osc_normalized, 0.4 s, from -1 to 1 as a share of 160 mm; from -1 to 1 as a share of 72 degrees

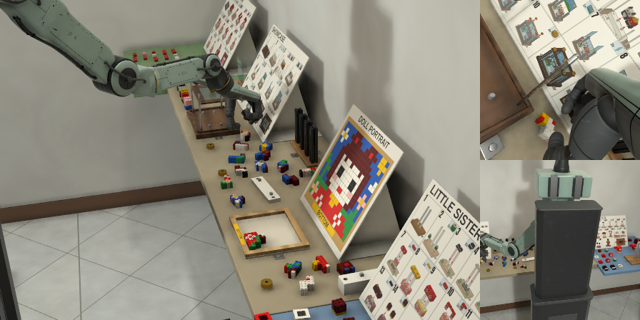R 661 436 39, 7 -11 -99, 87 49 1, 21, tips 23 29 129, 23 84 130, 8 53 90, -13 48 79. Base. Camera 364 -1698 940, 12 90 -43, 99 -15 -5

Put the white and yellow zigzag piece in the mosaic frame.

[0.000, 0.001, -0.020, 0.000, 0.000, 0.000, 0.65, 0.000, 0.000, 0.000, 0.000, 0.000, 0.000, 0.000, 0.000, 0.000, 0.000, 0.000, 0.000, 0.000, 0.000, 0.000]
